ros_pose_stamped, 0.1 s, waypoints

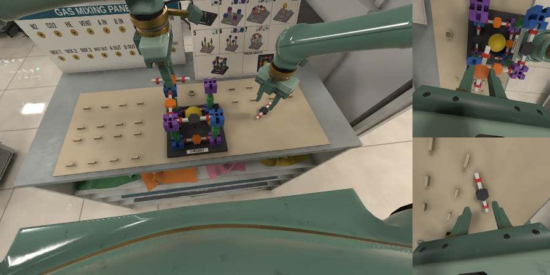R 475 -257 949, 0 1 -100, -78 -63 -1, 44. L 469 50 1091, -1 -6 -100, -100 8 0, 28. Base. Camera 120 -8 1389, 47 -5 -88, -11 -99 0
right_pose: {position: {x: 0.4752, y: -0.2569, z: 0.9490}, orientation: {x: -0.902, y: 0.431, z: 0.003, w: 0.005}}
right_gripper: {position: 0.0444}
left_pose: {position: {x: 0.4688, y: 0.0501, z: 1.0912}, orientation: {x: 0.676, y: -0.736, z: 0.019, w: 0.024}}
left_gripper: {position: 0.0284}
base: {forward: 0.0000, left: 0.0000, turn_left: 0.000}

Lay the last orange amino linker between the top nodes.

right_pose: {position: {x: 0.4807, y: -0.2688, z: 0.9403}, orientation: {x: -0.907, y: 0.421, z: -0.005, w: -0.001}}
left_pose: {position: {x: 0.4840, y: 0.0224, z: 1.0811}, orientation: {x: 0.700, y: -0.713, z: 0.027, w: 0.026}}
left_gripper: {position: 0.0003}
base: {forward: 0.0001, left: -0.0002, turn_left: 0.000}
